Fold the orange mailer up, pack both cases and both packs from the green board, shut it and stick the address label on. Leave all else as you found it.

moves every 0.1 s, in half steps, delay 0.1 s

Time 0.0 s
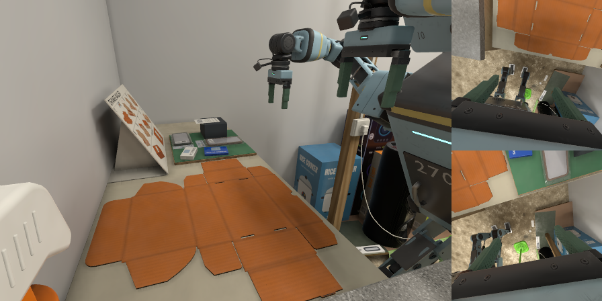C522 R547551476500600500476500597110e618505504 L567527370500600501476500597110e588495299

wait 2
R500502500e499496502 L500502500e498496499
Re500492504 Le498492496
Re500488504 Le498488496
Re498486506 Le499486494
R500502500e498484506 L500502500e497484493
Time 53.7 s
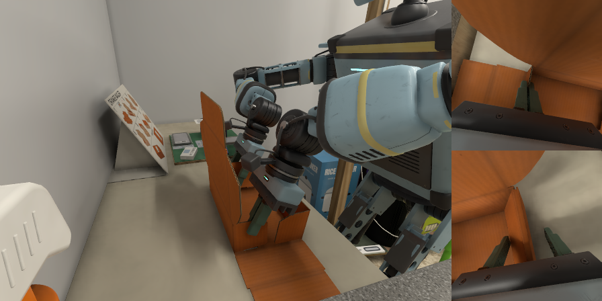C522 R503592405459590488473501596070e517529488 L508587343459591489472500596002e575504295

hold
R501508498501502498460
R505512496500502500460
R504510498498502499460
R499504502495500497460
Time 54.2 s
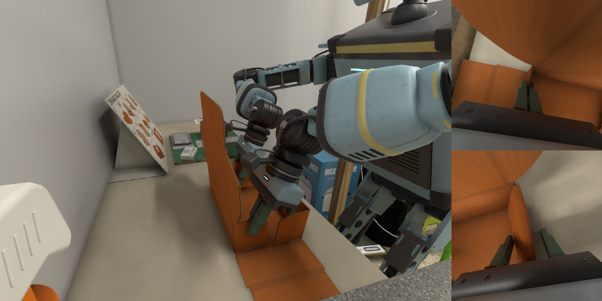C522 R504593405459590488474502597048e517530487 L508587343459591489473500596002e575504295

R496502509488500497467
R495502511482500495500
R497502505483500494500
R497502505489502495500
R499502502500502500500e498494499
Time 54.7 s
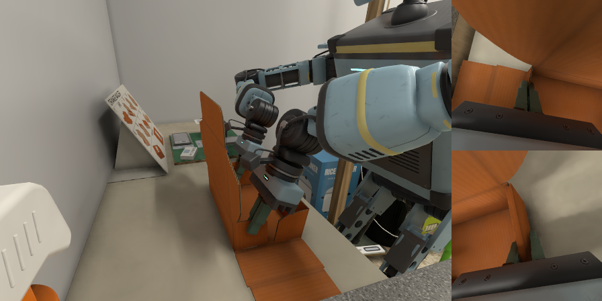C522 R503593406462590479474512596015e519532494 L509587344459591489474499596002e575504295

R499502497511502502500
R500506496513500501500
R500512493511500502500
R500520496507500500500
R500530496
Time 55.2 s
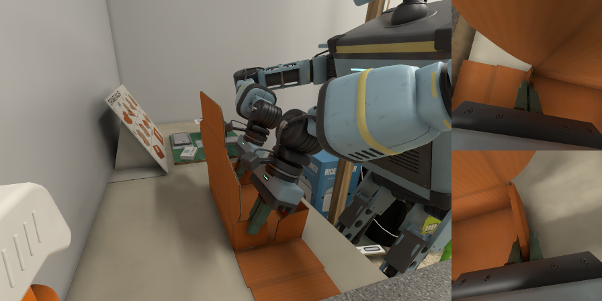C522 R503594406459590488474500597011e517530488 L508587343459591489473500596002e575504295

R500540496501502498500
R500540496501502498506
R499538497501502498504
R499538497
hold
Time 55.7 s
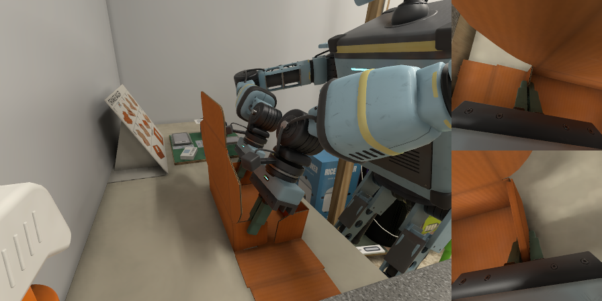C522 R503595406459590488474501597011e517531488 L509587343459590489473500596002e575504295

hold
hold
hold
hold
hold
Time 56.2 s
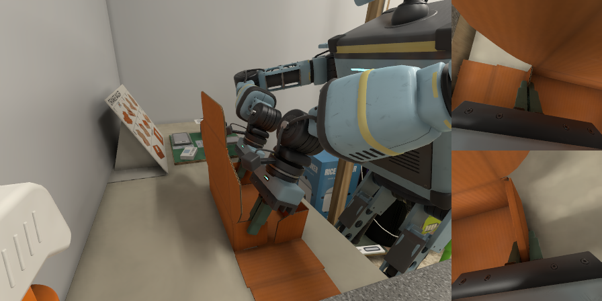C522 R503596406460591489475500597010e517532488 L509587343459590489473500596002e575504295

R499536494
R499538494
hold
hold
hold
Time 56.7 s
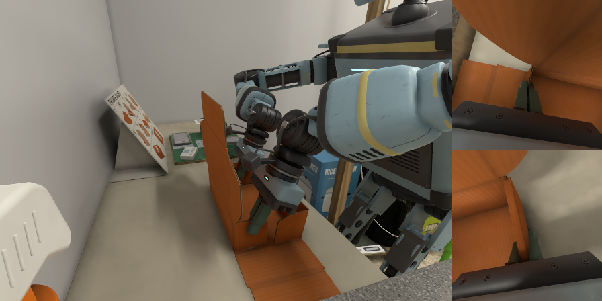C522 R503596407460591490475500597009e517532488 L509587343459590489473500596002e575504295

hold
hold
hold
hold
hold
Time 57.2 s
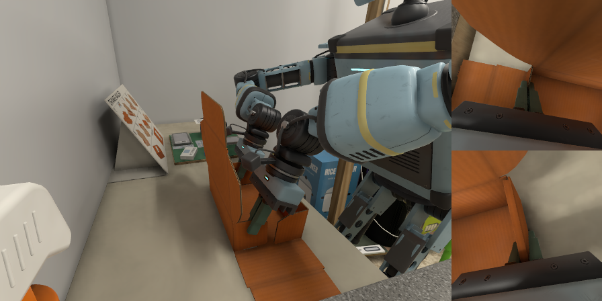C522 R503596407460591490475500597009e517532487 L509587343459590489473500596002e575504295

hold
hold
hold
R497536493
R497538493
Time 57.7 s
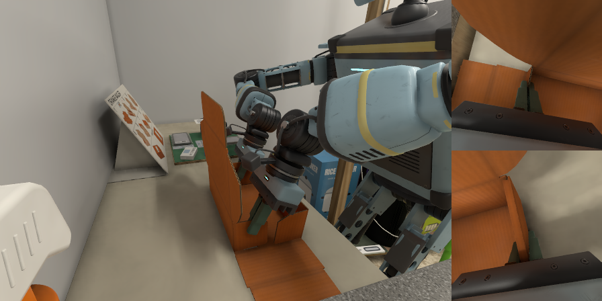C522 R503596407460591490475500597009e517532487 L509587343459590489473500596002e575504295

hold
hold
hold
hold
hold
R498520496498500503490 L498504499499500497512
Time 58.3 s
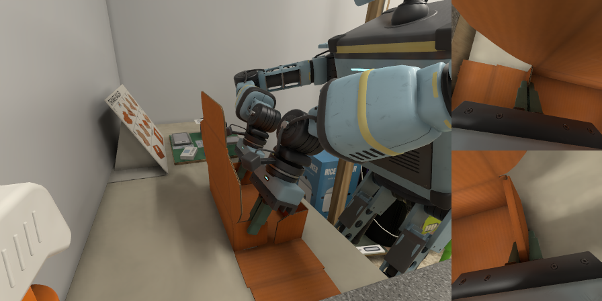C522 R503596407461591490475500597009e517532487 L509587343459590489473500596002e575504295

R498506499 L502496501500500500500
R498502499 L511472502
L523444505
L531422508499500497500e523450491
R492504505e499494502 L527418503501500491500e523446494
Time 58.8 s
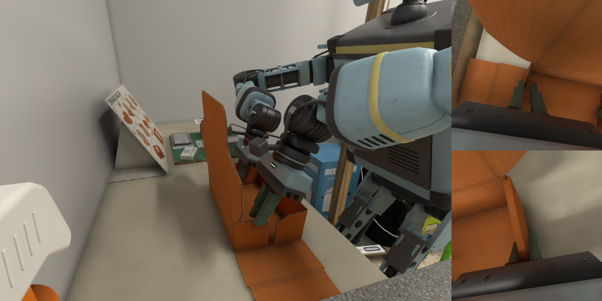C522 R503596406460591489475500597009e517532488 L512579344458590489473500596014e577501294

R466504530e503486528 L500454478506500473500
R436504559 L471500453512500453500
R414504578 L460530441515502448500
R403504587 L469558434513504454500
R417504577501500503500e519486555 L486580434509502468500
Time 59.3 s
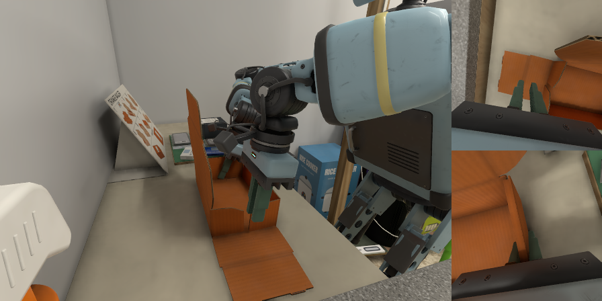C522 R489596419460591489475501597009e519529498 L508574334490599497474500597014e577497295

R456506543 L500594441504502486500
L508590451
R499508502 L511576462
L505554477e503522495
L502538489
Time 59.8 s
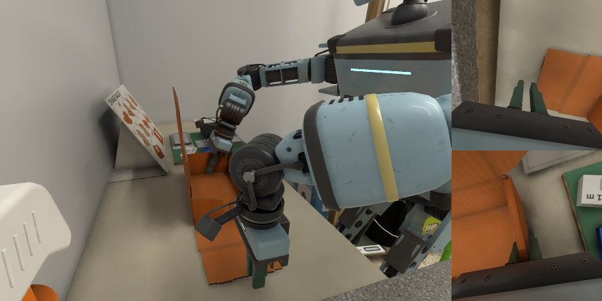C522 R481596427460591490475500597009e522527505 L509595321500600500475500597014e576512294

L500524500
L500512500
L500506500
hold
hold
L488504507
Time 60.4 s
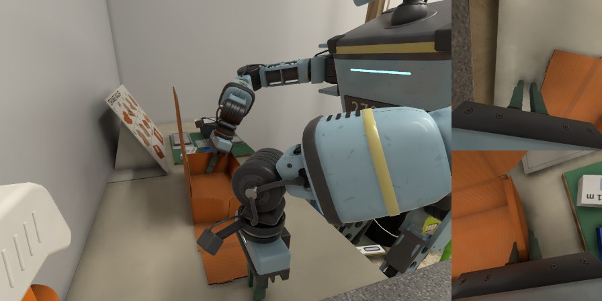C522 R481596427460591489475500597009e522527505 L509599320499600500475500597014e575514294

L480502513498502499500
L480502516
L490502515
R498508499 L495498511
L497494508
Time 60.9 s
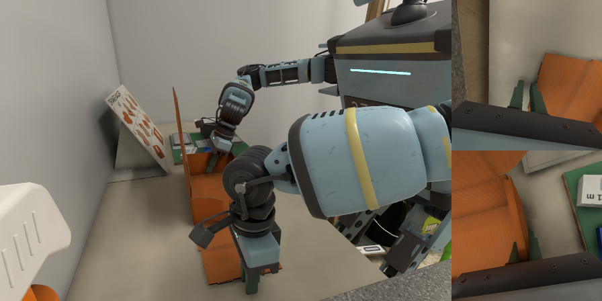C522 R481596427460591490475500597009e522527505 L506599323500600499476501597014e573515297

L498486506
L498480506504500500500
L496476509512500503500
L497474512523500505500
L496474517533500507500
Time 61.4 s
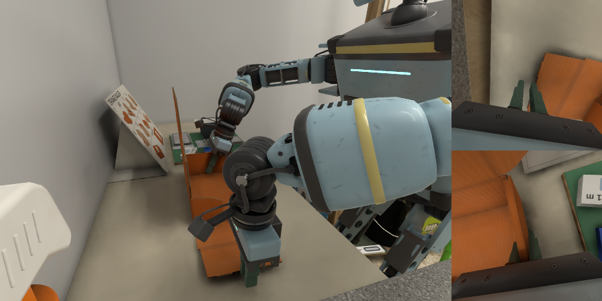C522 R481596427461591490475500597009e522527505 L506595324498600505476495597013e574514296

L497476519535502508500e527506472
L497484515523502505500e517502485
hold
hold
hold
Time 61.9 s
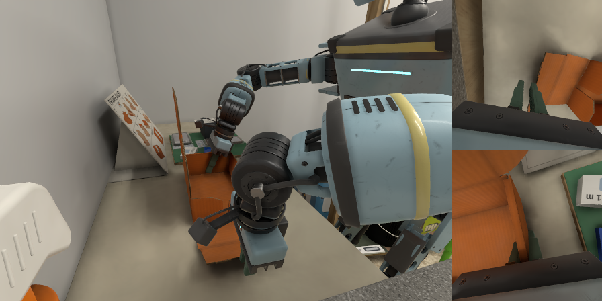C522 R481596427461591490475500597009e522527505 L505590325494597523477477594013e579515290

L500500500500500500500
hold
L499500502
hold
L500500500500500500500
hold
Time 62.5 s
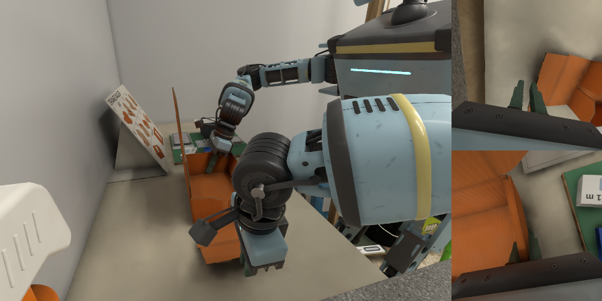C522 R481596427461591490475500597009e522527505 L506590325494597522477477594014e579515290

L499500502
hold
L499500502500500500540
L497500508511500502540
L497500515526502505540
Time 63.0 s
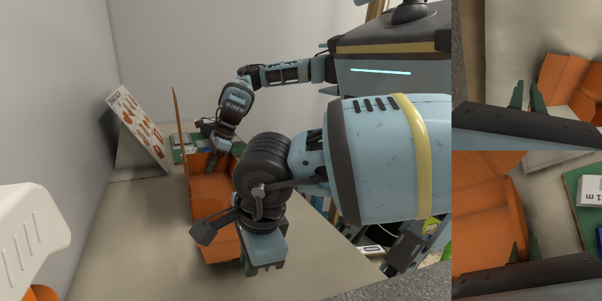C522 R481596427461591490475500597009e522527505 L506590325494597522477477594022e579514290

L496502528533502507540
L495506537535500508526
L489496538533500507500
L488484540527500506500
L487472549518500505500
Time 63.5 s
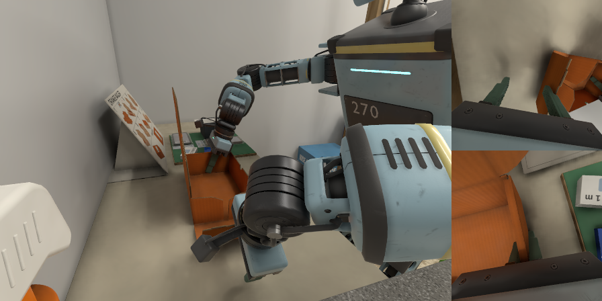C522 R481596428461591490475500597009e522527505 L504589332488586550479449583069e583522287

L486466558511500502500e486488510
L483464563501500503500e477474516
R500508496 L482464565492496505500e476466518
L482468565484494506500
L483474567476492508500
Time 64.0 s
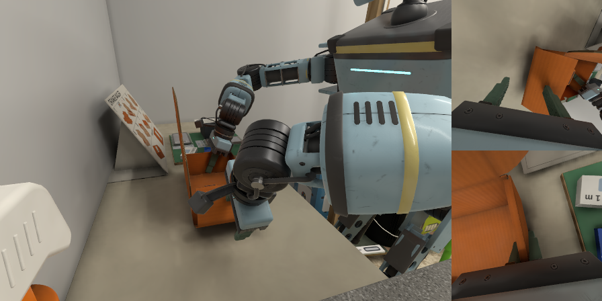C522 R481596428461591490475500597009e522527505 L500579348484584551480446582070e580519290

L481480569472490510500
L481486566469490515500
L480492563466490519500e458436561
L483496563465490518500e455434576
L488508545466492516500
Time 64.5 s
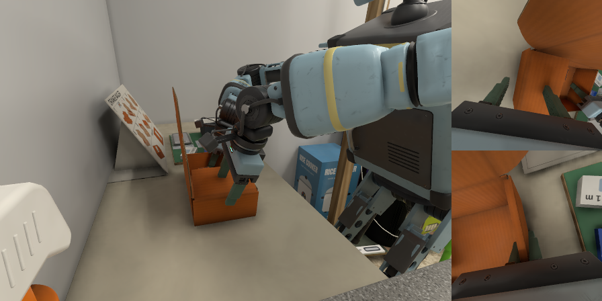C522 R481596427461591490475500597009e522527505 L496575366468592524478468592070e570504302

L494526520469494515500
L500536500474496514500
L501536491477498509500
L501536487482498502500
L503538485485500497500
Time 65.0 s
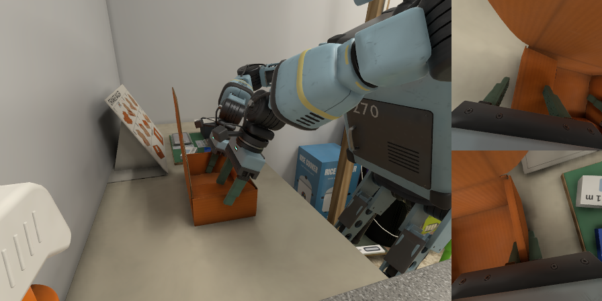C522 R481596427461591490475500597009e522527505 L495582370457590499476490597070e562497316

L503538485488500497500
L503536488489500495500e490508520
L501530491492500497500e491506518
L499524494e493510510
L499518497498500499500e497514501
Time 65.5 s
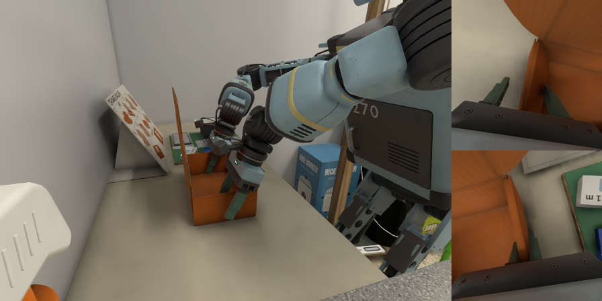C522 R481596427461591490475500597009e522527505 L495591367458590490476499597070e560500320

L501508498e497510501
Le499500502
hold
L500500500500500500460
L499504502500500500460
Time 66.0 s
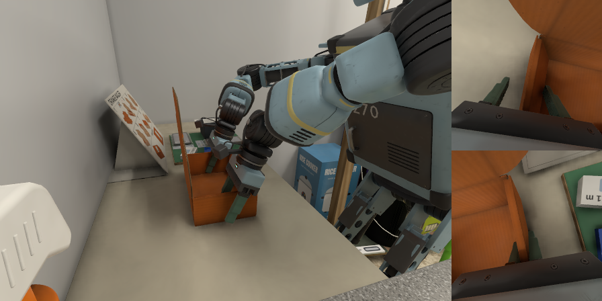C522 R481596427461591490474500597009e522527505 L496592367459590490476500597069e559502321

L497510505500498500460
L497510505503498499460
L498508499504498500500
L501506491511500502500
L503508492515500503500
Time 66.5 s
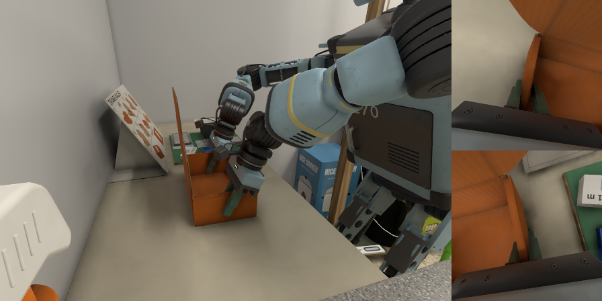C522 R481596427461592490475500597009e522527505 L495593367458590493475495597018e559503320

L502510494515500503500
L503510492512500503500
L502510494504500500500
R497508501500500504500 L500510496492500497500
L500512500489500495500
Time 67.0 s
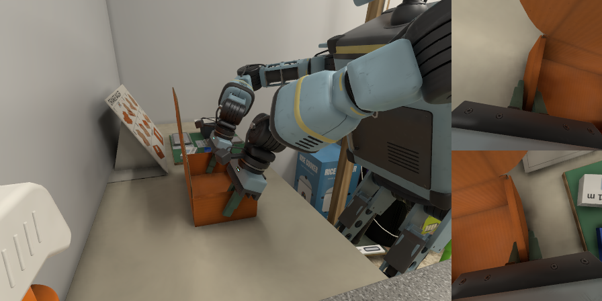C522 R481596427461592490475500597009e522527505 L496593367456590497475491596013e561504316

L500516500484500495492
L500524500489500495504
L499534502497500498500e491514518
L499542502e491522513
L499536502e494528506
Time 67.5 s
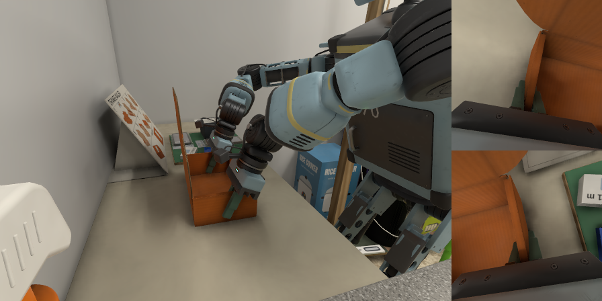C522 R481596427461592490475500597009e522527505 L496595366458590490475500597010e559504321

L499534502e497534498
L499532502500500500500e499534494
Le498532496
hold
hold
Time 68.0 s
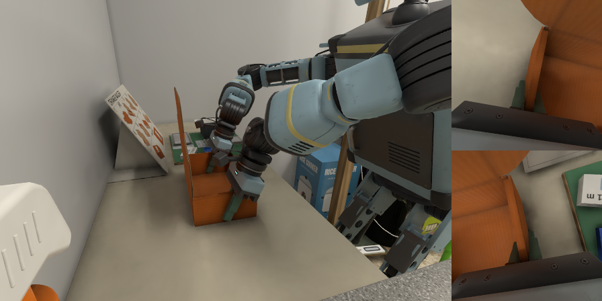C522 R481596427461592490475500597009e522527505 L496596367460591490475500597010e559508320

R497506498500500504521 L497528501499500502521
R497504498499500502500 L499516502
R498494499500500500500 L500498500
R498450499 L500468500
R497402498 L498436499
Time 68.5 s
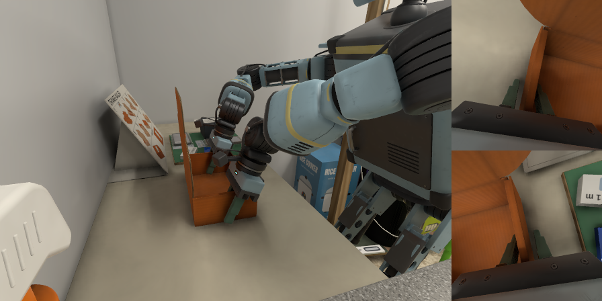C522 R481595427462592490475500597030e522527505 L496596367461591490475500597031e559508319

R500378504499494502500e504440517 L500420500501500503500e513448492
R502388518501486498500 L502424501e512448496
R498422554508464495500 L498428499
R494462587516440494500 L499430494502500497500
R479488598517432492500 L504438483507502493500
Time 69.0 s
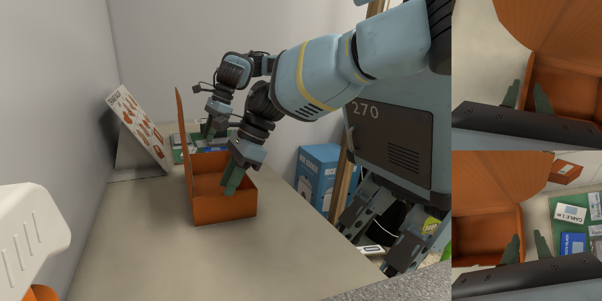C522 R481569435465593487456497590030e525514513 L496575366459591490475500597031e562496316

R464498596518434490500 L508448469513502492500
R453506591518436490500 L511460457517502489500
R445508588517434489500 L512466448520504484500
R440510590517434489500e498496496 L513468447521504483500e536504447
R437508593518434490500e488494482 L513470444521504483500e534508451
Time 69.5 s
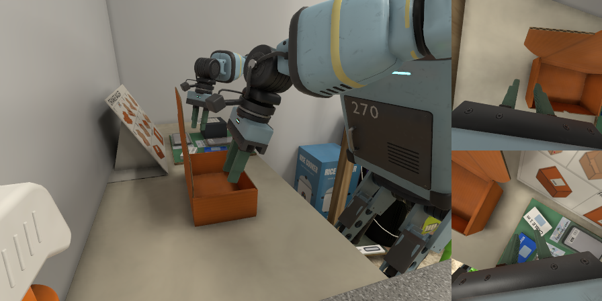C522 R469568461483597485412492547030e532514524 L499562356469595504477488597031e571493305

R438508596520434491500e481498474 L513468444523504484500e533512457
R438510596518434490500e475502462 L515470443523502484500
R439510594517436492500e468502453 L513468447521502483500
R444512594514446493500e469504449 L512472453519504486500
R450516592513458494500e470508447 L511478462515504488500
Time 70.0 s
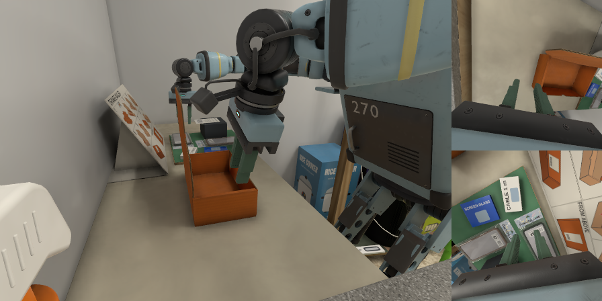C522 R452570486498600495401497488030e527513516 L502553341484596525477472593031e579495294

R467518576508476498500e478510464 L509482468512502489500
R482516557 L506486476510500492500
R491510532 L503492488505500496500
hold
hold
